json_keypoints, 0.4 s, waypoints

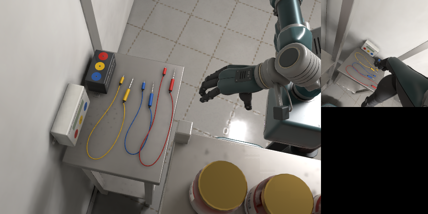R 282 140 463, 0 0 -100, 100 0 0, 96, tips 15 -12 123, 21 106 124, 4 106 125, -13 107 122, -28 104 102. Base. Camera 392 528 1211, 6 -41 -91, -98 -22 3
{"arm": {"points": [282.2, 140.6, 582.9, 223.9, 140.2, 463.1, 339.9, 140.2, 462.7], "thumb": [14.9, -12.0, 123.1], "index": [21.1, 105.6, 124.2], "middle": [3.9, 106.3, 125.3], "ring": [-12.5, 106.7, 121.6], "little": [-28.1, 104.3, 102.2]}, "base": [0.0, 0.0, 0.000]}

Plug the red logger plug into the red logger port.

{"arm": {"points": [283.2, 133.7, 583.4, 224.9, 133.9, 463.6, 340.9, 133.9, 463.2]}, "base": [0.8, -2.0, 0.001]}
